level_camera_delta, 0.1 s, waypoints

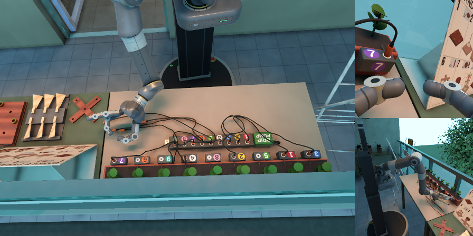R -326 896 327, -58 20 -79, -76 -47 44, 23, tips 0 -24 158, 30 124 157, 0 22 160, -30 125 157. Base. Camera 1009, -6 91 41, 100 7 0

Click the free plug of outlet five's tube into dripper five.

R480495525530498516501t500499501i500500500m500500500r500499501 B500500500
